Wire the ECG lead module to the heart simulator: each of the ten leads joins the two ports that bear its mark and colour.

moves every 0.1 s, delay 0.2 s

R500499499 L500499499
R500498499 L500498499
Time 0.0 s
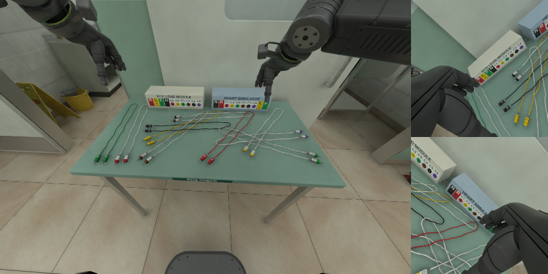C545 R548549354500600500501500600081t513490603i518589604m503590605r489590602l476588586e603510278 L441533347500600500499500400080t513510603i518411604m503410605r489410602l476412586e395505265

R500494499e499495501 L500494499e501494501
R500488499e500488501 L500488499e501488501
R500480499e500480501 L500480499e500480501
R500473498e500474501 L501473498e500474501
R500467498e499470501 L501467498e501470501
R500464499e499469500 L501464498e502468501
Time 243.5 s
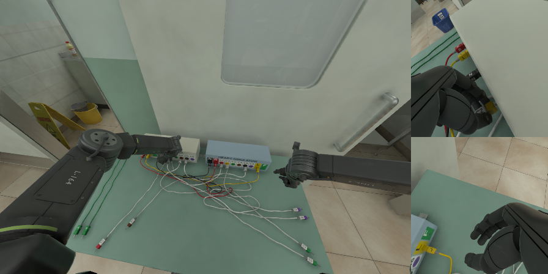C545 R580628325465580549584550477019t513523604i520555606m505555605r492534555l482533550e625549266 L449661367515597516598487487008t512472604i520452606m505451605r492465547l482465543e431569309

L502499504499494500500t508456469
L503499505499494500500t509456469i494525486m498522486l500500499
L503499506500494500500m499523485
L503499507500495500500
L503499507500496500500
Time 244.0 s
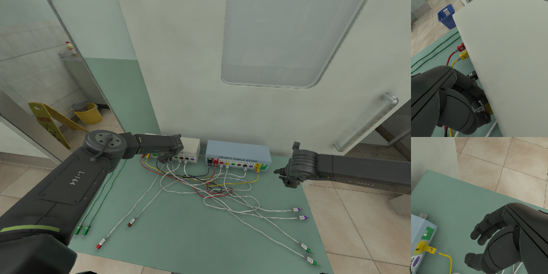C545 R580628326465580549584550477019t513523604i520555606m505555605r492534555l482533550e625549266 L450661369514598516599487494006t511471604i520452605m505451605r491464547l481465543e433570309

L502499508500497500500
L502499508
L502499508
hold
L502499504
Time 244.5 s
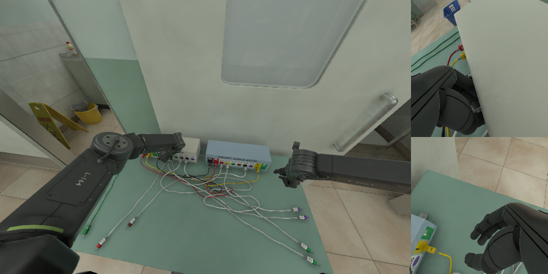C545 R580628326465580549584550477019t513523604i520555606m505555605r492534555l482533550e625549266 L450661371513598516599487499006t509470604i520453605m505451605r491464547l481465543e437572310

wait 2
Lt513457469i494525485m499524484
Lt510464480i496520490m499519489
L502499502t503487496i499507498m500507497
L501499500t500501500i500499500m499500500
L500500498501502499500t500501500i501499500m499499500
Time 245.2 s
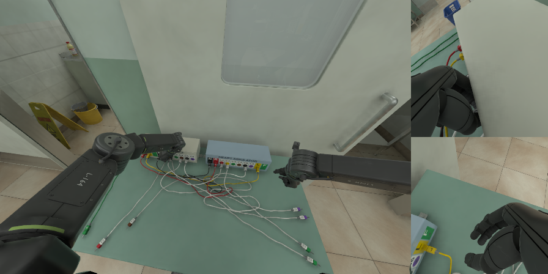C545 R580628326465580549584550477019t513523604i520555606m505555605r492534555l482533550e625549267 L450661371513598516599487499006t509470604i519452605m505451605r491464547l481465543e438573310

L500500496501504499500t501502500i500499500m500499500
L499500496501506500500t501502499i500499499m500499499
L499498496501507500500t501506500i500495499m500496499r500501501l500500501
L498496496501506500500t502505501i499495499m500495500r500500503l501502502
L497491494501505500500t503503501r500502505l500501503
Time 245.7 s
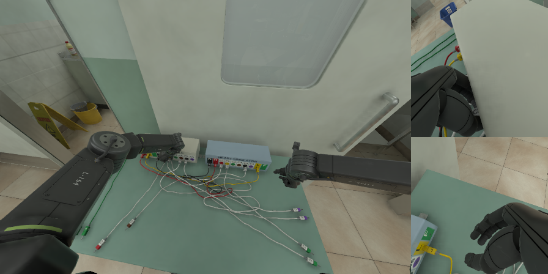C545 R580629325465580549584550477019t513523604i520555606m505555605r492534555l482533550e625549265 L450661370514598516599487495012t509473603i520449606m505447605r491464547l481465543e435571309

L496483486501504500500i500498500m501500500r500501503l501502504
L494474475501504500500r501502503l501500505
L493469461t501500500i500501500r501501503
L492468451500502499500m500501500
L494473454r500500502
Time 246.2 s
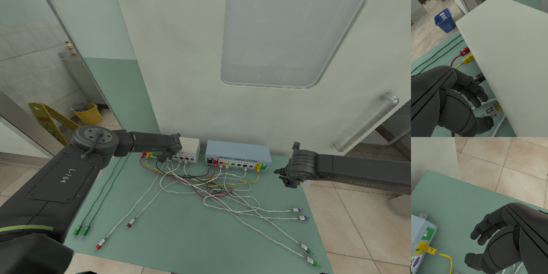C545 R580629325465580549583550477019t513523604i520555606m505555605r492534555l482533550e625549265 L449656366515597517598487488020t512477604i520444605m505444605r492466552l482467548e429566309

L495481464l500500501
L498489478r500500501
hold
hold
hold
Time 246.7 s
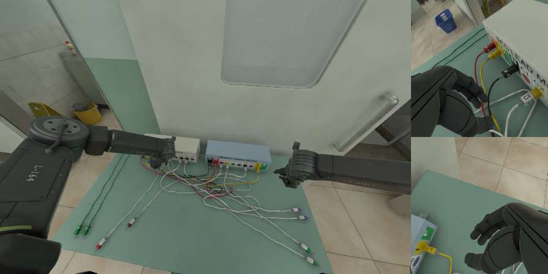C545 R580628325465580549584550477019t513523604i520555606m505555605r492534555l482533550e625549266 L448647352516597517598486487019t512477604i520445605m505445605r492467555l482467550e417556306

L499499498
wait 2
L498499497500498500500
L496500495500496499500
L493500490499492497500
L490500484499487496500
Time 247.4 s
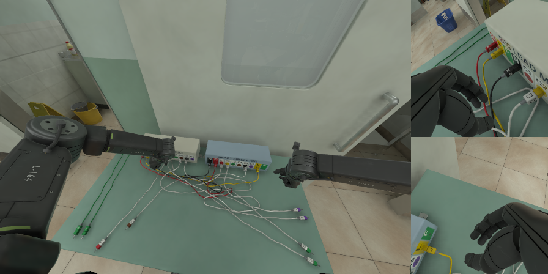C545 R580628325465580549584550477019t513523604i520555606m505555605r492534555l482533550e625549265 L447647351516597516598486488019t512477604i520445605m505445605r492467555l482467550e416556305

L486500479498482494500e485500492
L483501474498478493500e482499490
L482501473497477492500
L482501472497476492500
L482501472497475493500
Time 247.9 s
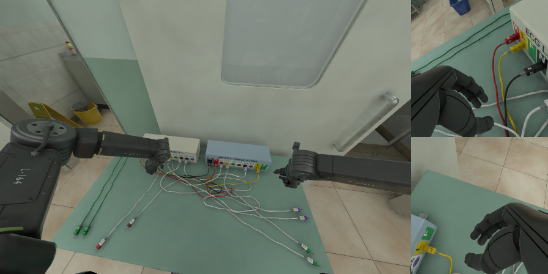C545 R580628325465580549584550477019t513523604i520555606m505555605r492534555l482533550e625549265 L443647345519597518598480508019t512477604i520445605m505445605r492467555l482467550e411556303

L482501471497475494500
L482501472497475495500
L483501473497475495500
L483501473496475496500
L484501473496474496500
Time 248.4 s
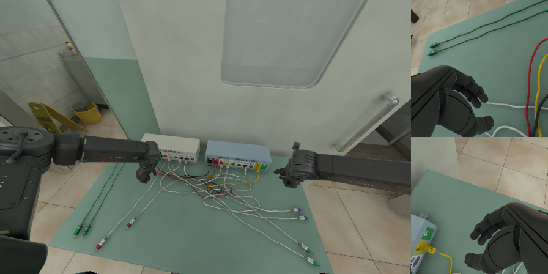C545 R580628325465580549584550477019t513523604i520555606m505555605r492534555l482533550e625549265 L436648333521595522586472543019t512477604i520445605m505445605r492467555l482467550e401556296

L484501473496474497500
L484501474496474497500
L484501474496475498500
L485500475496475498500
L485500475496475499500
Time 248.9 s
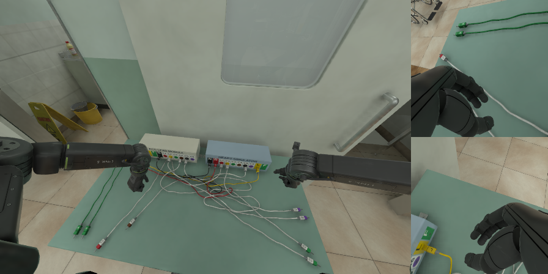C545 R580628325465580549584550477019t513523604i520555606m505555605r492534555l482533550e625549265 L430648325518596524567471568019t512477604i520445605m505445605r492467555l482467550e395557291

L486500476496475499500
L486501476496474499500e487500484
L486501476496474499500e487499483
L486501476495474499500
L486500477495475500500
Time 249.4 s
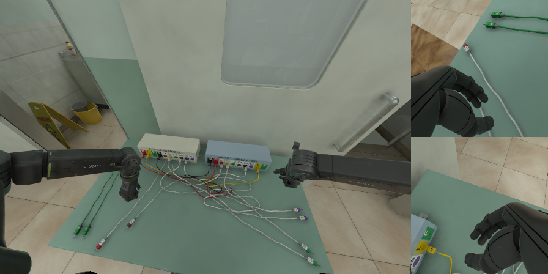C545 R580628325465580549584550477019t513523604i520555606m505555605r492534555l482533550e625549266 L424649316511597524540474588019t512477604i520445605m505445605r492467555l482467550e389558284

L486501477495475500500
L487500478495475501500
L487500478495474501500
L488500479495475501500
L487501479494475501500
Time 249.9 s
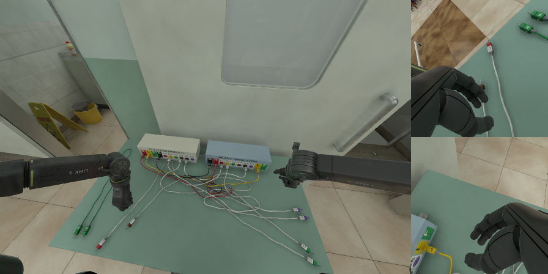C545 R580629326465580549584550477019t513523604i520555606m505555605r492534555l482533550e625549266 L419650307504598520508480598019t512477604i520445605m505445605r492467555l482467550e384558277

L487501479494475501500
L487500479494474501500
L487500479494474501500
L488500480494475501500
L488501480494475501500
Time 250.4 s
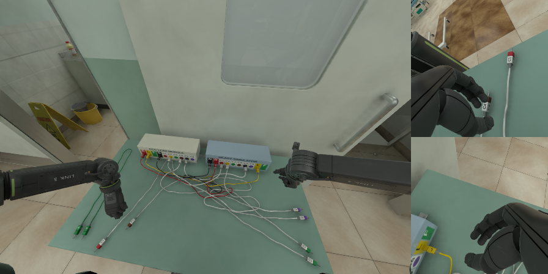C545 R580629326465580549584550477019t513523604i520555606m505555605r492534555l482533550e625549266 L413650299497599513475487596019t512477604i520445605m505445605r492467555l482467550e380558269

L488501481494475502500
L488500481494475502500
L488500481493475502500
L488500481493474501500
L488501481493474501500
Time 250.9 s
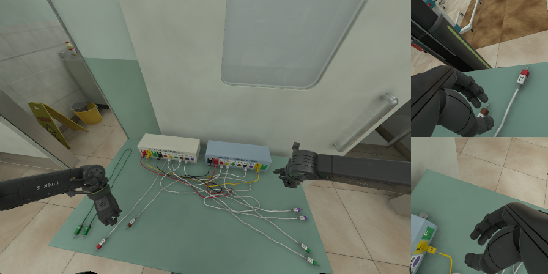C545 R580629326465580549584550477019t513523604i520555606m505555605r492534555l482533550e625549266 L409650292492600503445493583019t512477604i520445605m505445605r492467555l482467550e377558262

L488501482494475501500
L488504481494477502500
L489508482494479502500
L490514483496483501500
L491518486497488501500
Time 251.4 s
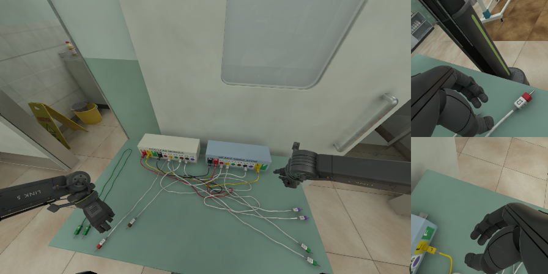C545 R580629326465580549584550477019t513523604i520555606m505555605r492534555l482533550e625549266 L404651284491599491421499561019t512477604i520445605m505445605r492467555l482467550e375558254

L494518489
L496515492499497500500
L498510495
hold
hold
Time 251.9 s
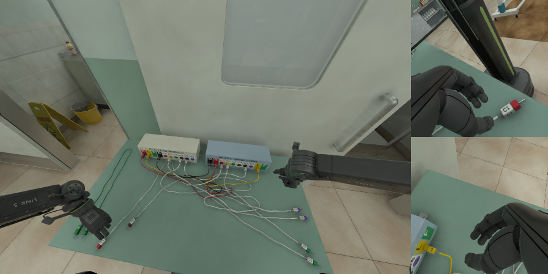C545 R581629326465580549584550477019t513523604i520555606m505555605r492534555l482533550e625549266 L401657280492599486413500550019t512477604i520445605m505445605r492467555l482467550e375559253

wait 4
L501499499
L502499499
hold
hold
hold
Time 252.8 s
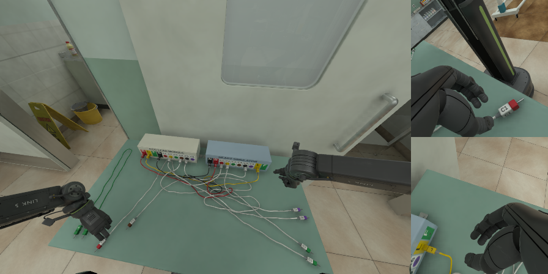C545 R580629326465580549584550477019t513523604i520555606m505555605r492534555l482533550e625549266 L401658279492599486413500550019t512477604i520445605m505445605r492467555l482467550e375560253

hold
L499503496
L497506492
L495513486
L493518482499501501500
L494522484
L495522488
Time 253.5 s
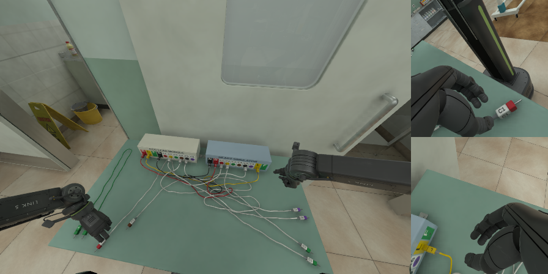C545 R580629326465580549584550477019t513523604i520555606m505555605r492534555l482533550e625549266 L400660278492599486413500549019t512477604i520445605m505445605r492467555l482467550e375560253

L498518493
L499513496
hold
hold
hold
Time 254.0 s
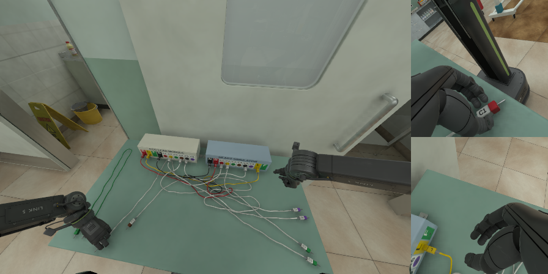C545 R581629326466580549584550477019t513523604i520555606m505555605r492534555l482533550e625549266 L399668274491599485414500550019t512477604i520445605m505445605r492467555l482467550e376563256

hold
Lt501498500i500502500m500502500
Lt501496500i500504500m500504500
Lm500504500
Lt500496500i500504500m500504500
Lt500497500i500504500m500504500
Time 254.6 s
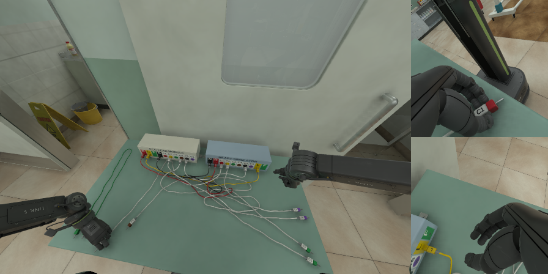C545 R580629326465580549584550477019t513523604i520555606m505555605r492534555l482533550e625549266 L399668273491599485414500550014t513474604i520448605m505447605r492467555l482467550e376564256

Lt500501500i500504500m500504500
Lt500497499i500501499m500501499
Lt501490497i499503498m500503498r499499499l500500499
Lt502482494i499505498m500505497r500500497l500500498
Lt502482494i499507498m499507497
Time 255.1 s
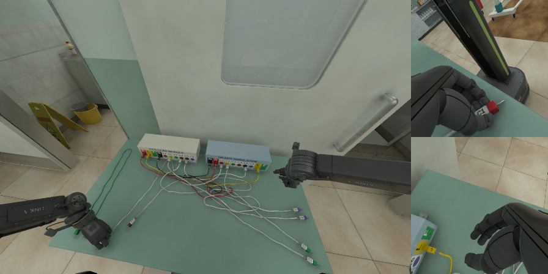C545 R580629326465580549584550477019t513523604i520555606m505555605r492534555l482533550e625549266 L399668274491599485414500550011t513474604i520451605m505450605r492467555l482467550e376563256

Lr500500498l501500498
Li498509497m499508497r500500498l501500498
Lr500500498
Lr500500498l500500498
hold
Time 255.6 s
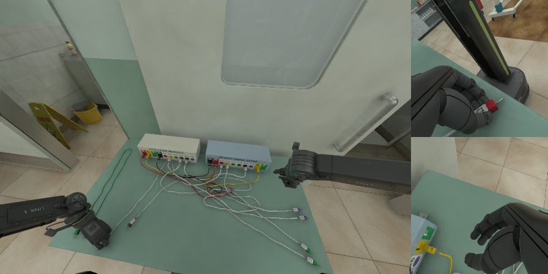C545 R580629326465580549584550477019t513523604i520555606m505555605r492534555l482533550e625549266 L399668274491599485414500550008t513471604i520450605m505450605r492466552l483467547e376564256

L500496500i499509497r500500498l500500498
L501491500
L502481501
L503472503501501500500
L504465507501504499500t501485494r499499499l500499499
L506464510502508499500
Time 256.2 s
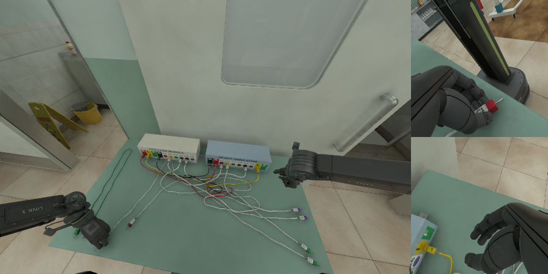C545 R580629326466580549584550477019t513523604i520555606m505555605r492534555l482533550e625549266 L399666274491599485414500550008t513471604i519450605m505451605r492467549l482467545e376562255

L508470513502513498500
L509480515503517499500
L510489517503521498500
L510495518503524498500r500499499l500499499
L510497518503525498500
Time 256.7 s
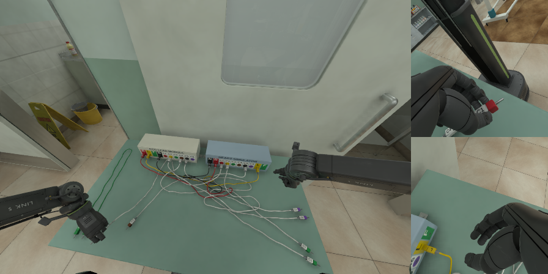C545 R580629326466580549584550477019t513523604i520555606m505555605r492534555l482533550e625549266 L401654279491599490421499562008t513471604i519450605m505451605r491466548l482466544e374559251

L510498517503526499500
L510499517503526499500
L511499517503526499500
L511499518504526498500
L510499518504525498500
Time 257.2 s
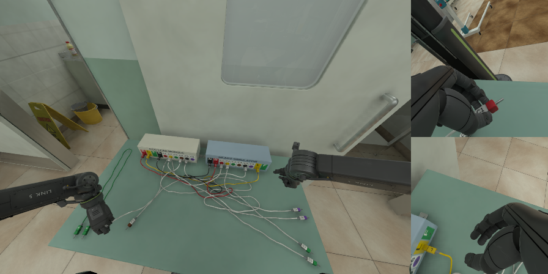C545 R580629326466580549584550477019t513523604i520555606m505555605r492534555l482533550e625549266 L405653286491600496446498584008t513471604i519450605m505451605r491465547l482465543e377560260

L510499518503526498500
L510499518503526499500
L511499519503526499500e512500527
L511499520503526500500e513498528
L511499520502526500500e514498528
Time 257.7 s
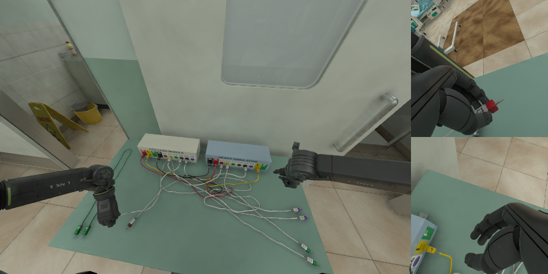C545 R580629326466580549584550477019t513523604i520555606m505555605r492534555l482533550e625549266 L409653292493600503475496597008t513471604i519450605m505451605r491465547l482465543e379562267

L511499520502526500500e515496528
L511499520502526500500e516494528
L511499521502526500500t500485495m500508496r500499500e518494529
L511499521502526500500e518494527
L511499521502526500500e519492527
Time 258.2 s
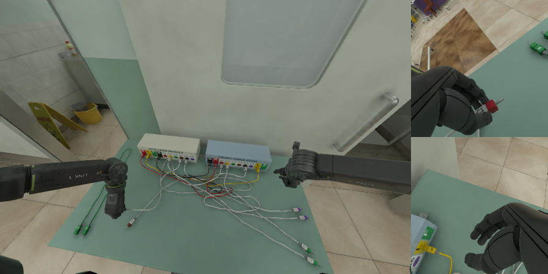C545 R580628326465580549584550477019t513523604i520555606m505555605r492534555l482533550e625549266 L413653300496600508509493599008t513471604i519450605m505451605r491465547l482465543e385560277

L511499521502526500500e519493525
L511499521502526500500e518494523
L512499522502526501500
L513499522501526502500
L513499523501526503500e526493526
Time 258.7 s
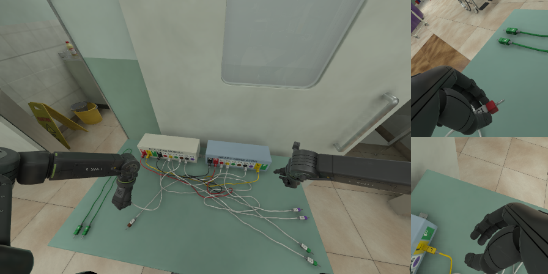C545 R580628325465580549584550477019t513523604i520555606m505555605r492534555l482533550e625549266 L417653309499599511543490590008t512472604i519451605m505451605r492464547l482465543e391557286

L513499524501526503500e528492526
L513499525501526503500e527491524
L513499525501526503500
L513499524501526504500
L513498524501525504500t502484494i499507497
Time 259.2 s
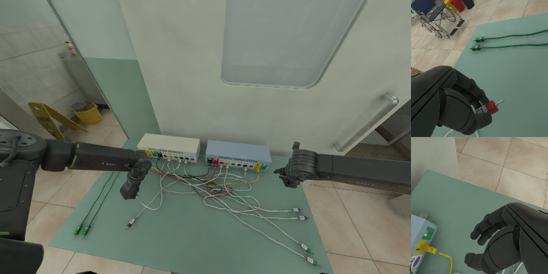C545 R580629326466580549584550477019t513523604i520555606m505555605r492534555l482533550e625549266 L422653318500599512571491570008t512472604i519451605m505451605r492464547l482465543e400555295

L513499524501525505500
L514499525501525505500
L515499526501525506500
L515499526501525507500
L515499526501525508500
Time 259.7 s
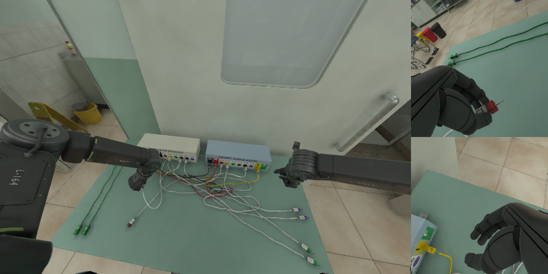C545 R580628325465580549584550477019t513523604i520555606m505555605r492534555l482533550e625549265 L427652328499599513591495542008t512471604i519451605m505451605r492464547l482465543e409554302

L515499527501525509500
L515499527501524509500
L515499527501524509500
L515503528501522509500
L513507528501520508500
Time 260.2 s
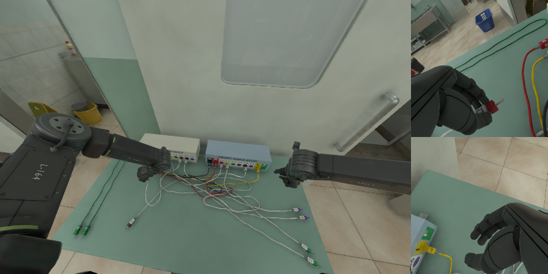C545 R580628325465580549584550477019t513523604i520555606m505555605r492534555l482533550e625549265 L433652339493599515599505510008t512471604i519451605m505451605r492464547l482465543e419555307

L511513526501515506500
L509517523501510504500
L506517517501506502500
L503514512
hold
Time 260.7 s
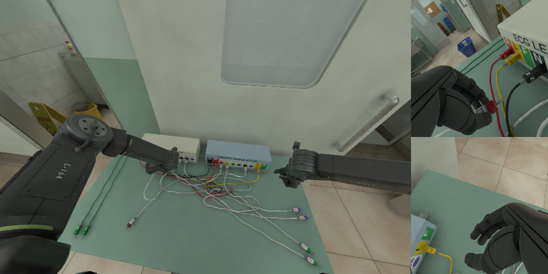C545 R580628325465580549584550477019t513523604i520555606m505555605r492534555l482533550e625549265 L438655349488598518598515486008t512471604i519451605m505451605r492464547l482465543e428559310

L500504502
hold
Lt503484494
hold
hold
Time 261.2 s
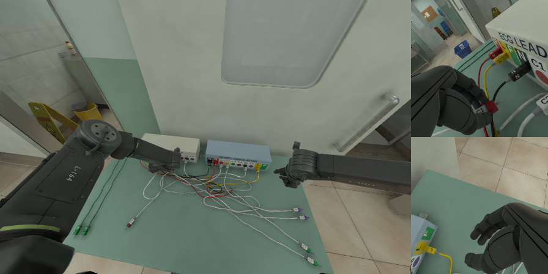C545 R580628325465580549584550477019t513523604i520555606m505555605r492534555l482533550e625549265 L439659353487597519597516483008t512471604i519451605m505451605r492464547l482465543e431562310

hold
hold
L498500499
hold
hold
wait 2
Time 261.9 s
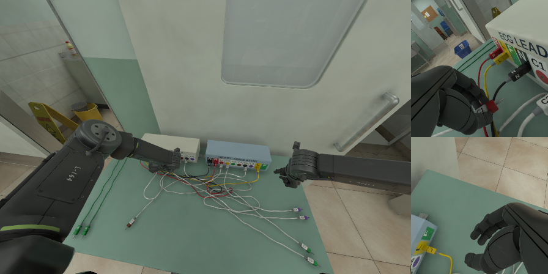C545 R580628325465580549584550477019t513523604i520555606m505555605r492534555l482533550e625549265 L439659353487597519597516483008t513471604i519451605m505451605r492464547l482465543e431562310

L500500504
L502500510
L504502520501499500500
L506503527502499500500
L507503530
L507502529
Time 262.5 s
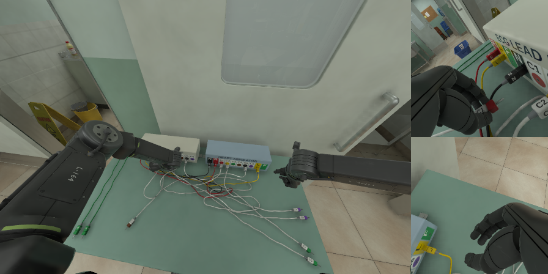C545 R580628325465580549584550477019t513523604i520555606m505555605r492534555l482533550e625549265 L439659355487597519597516484008t513471604i519451605m505451605r492464547l482465543e432563310

L505500524
L503499519e508514497
L502499512e504513497
L500500508e502511497
Le501507498
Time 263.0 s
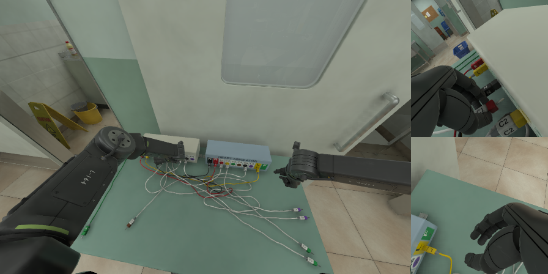C545 R580628325465580549584550477019t513523604i520555606m505555605r492534555l482533550e625549265 L442660366487597520597516484008t513471604i519451605m505451605r492464547l482465543e439569310

hold
hold
hold
hold
L500499500501498500500t502480492i499510496m499510495
L500499501501497500500t505466481i497518492m499517490r500500501l500500501
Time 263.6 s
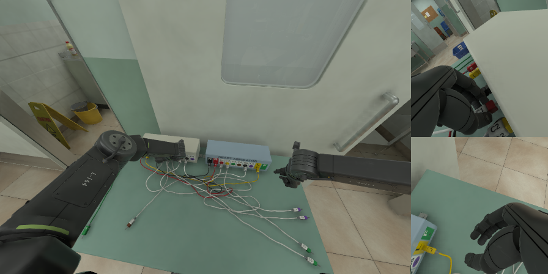C545 R580628325465580549584550477019t513523604i520555606m505555605r492534555l482533550e625549265 L442660368487597520597516484008t513471604i519451605m505451605r492464547l482465543e439571310

L501499503501495500500t507458471i496523488m499522486
L501499504501494499500t508458470m499522486r500499500
L502500505501493499500t509458470m500523486l500500499
L502500506501494499500i495523487
L502500506501495500500m499523485r500500499
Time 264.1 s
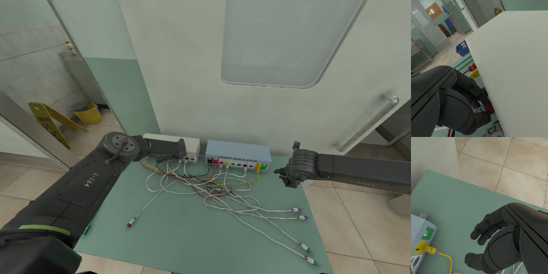C545 R580628326465580549584550477019t513523604i520555606m505555605r492534555l482533550e625549266 L442660369486597520598516490006t511470603i520451605m505451604r492464548l481465544e440573310

L502499507501496500500
L502499508501497500500
L503500509
L502500508
L502500506
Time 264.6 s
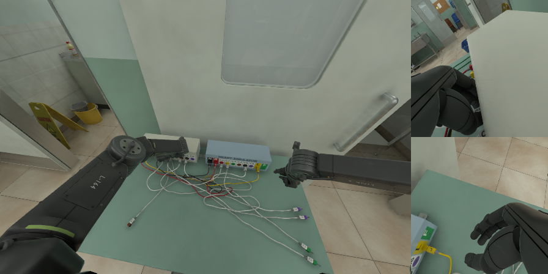C545 R580628326465580549584550477019t513523604i520555606m505555605r492534555l482533550e625549266 L443660371485597520599516496006t510470603i520452605m505450605r492464547l481465543e444576310

hold
hold
L502499502t506476489i497512495m500514493
L501499500t500499500i500500501m500501500
L501499499501503500500t500501500i500499500m499499500
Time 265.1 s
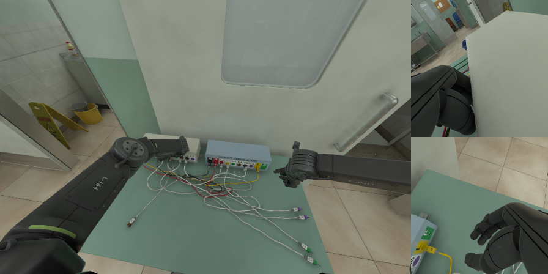C545 R580628326465580549584550477019t513523604i520555606m505555605r492534555l482533550e625549266 L443661372485597520599516497006t510469603i520452605m505450605r492464547l481465543e446577310

L500500497500505500500t500502500i501499500m499499500
L500500496500506500500t501502499i500499499m499499499
L499499495499506500500t501503500i500499499m500499499
L499495495499505500500t500503500i500498499m499498499
L500491493499505500500t500504500
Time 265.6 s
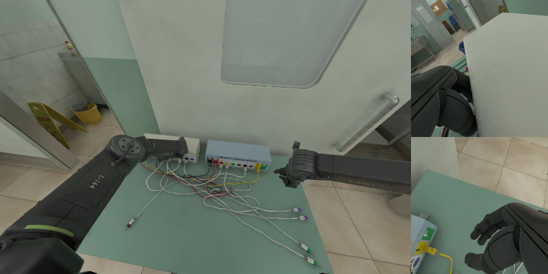C545 R580628325465580549584550477019t513523604i520555606m505555605r492534555l482533550e625549265 L443661371485597521598517493012t510472603i520448605m505446605r492464547l481465543e444575309

L499483485500505500500m500499500
L496474475500504500500t500502500m500501500
L493469461500503500500t501501501i500501501r500501503l501501503
L491468452499502499500t502500501m501501500e464457499
L492473455t502500501i499500500r500502506l501502505e473462498
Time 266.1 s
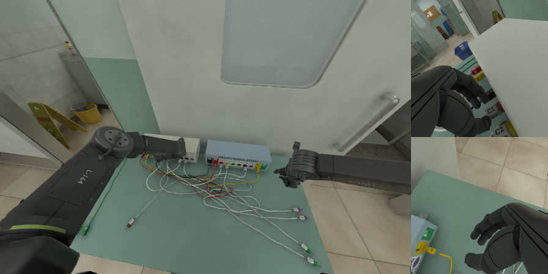C545 R580628325465580549583550477019t513523604i520555606m505555605r492534555l482533550e625549265 L442655366486597521598517486017t510475603i521446604m504445605r492464547l481465543e437568310

L493480464t502500501i499500500m501500501r500500503l500501503e482473498
L495489478r500500503l500500503e492484499
Lr500500502l500500501
L498498495l500500501
Ll500500501
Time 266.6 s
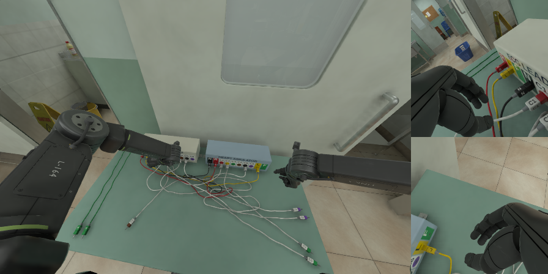C545 R580628325465580549584550477019t513523604i520555606m505555605r492534555l482533550e625549265 L440647353488597521597516484017t512476604i520446605m506446605r492465552l482467548e427555310

Lr500500501
hold
L499499499t500501500i500499500m500499500l501500501
L498499498500498500500r500501501
L496499496501496499500
L492500492501491497500
L488500488501487496500e491499497
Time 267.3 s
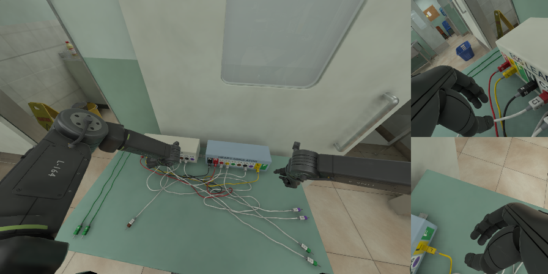C545 R580628325465580549584550477019t513523604i520555606m505555605r492534555l482533550e625549265 L440647352487597520598516485018t512476604i520446605m506445606r492466555l482467550e427554310

L483500484500482494500l500501500e488497496
L480500482501479493500e488493496
L478501480501476493500e488492496
L478501479501475493500e487493495
L478501479500475493500
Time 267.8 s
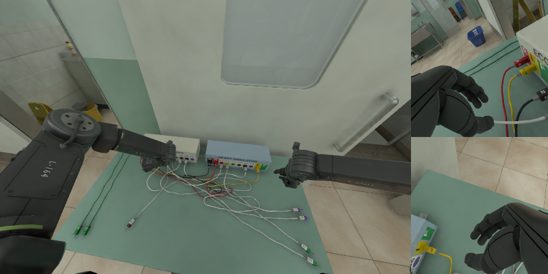C545 R580629325465580549584550477019t513523604i520555606m505555605r492534555l482533550e625549265 L435647347490598519599510505018t512476604i520445605m506445606r492466555l482467550e423554309

L478500479500475493500
L478501479501474494500
L479501480501474494500
L480501480501474495500
L481500481501475496500
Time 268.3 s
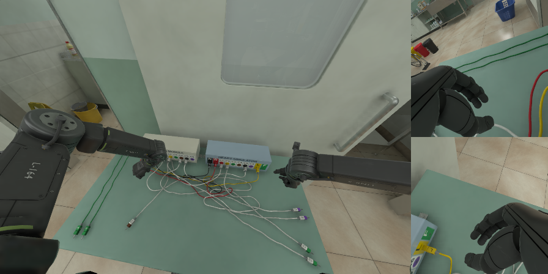C545 R580628325465580549584550477019t513523604i520555606m505555605r492534555l482533550e625549265 L426648340492598517593500538018t512476604i520445605m506445606r492466555l482468550e416551306

L481500481501475496500
L480500481501474496500
L480501481501474496500
L480501481501474497500
L481501481500474497500
